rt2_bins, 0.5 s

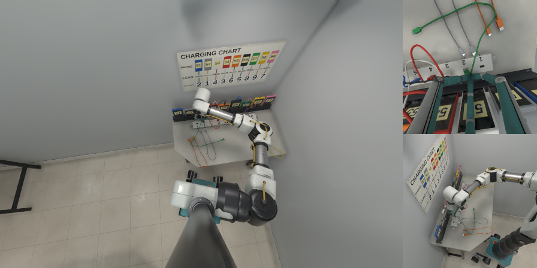R 534 103 83, 3 1 -100, 37 93 2, 0, tips 0 -4 200, 6 4 200, -3 4 200. Base. Camera 39 7 1077, 35 7 -93, 20 -98 0

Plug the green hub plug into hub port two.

0 129 128 129 128 128 128 234 128 128 128 128 128 128 128 128 128 128 128 128
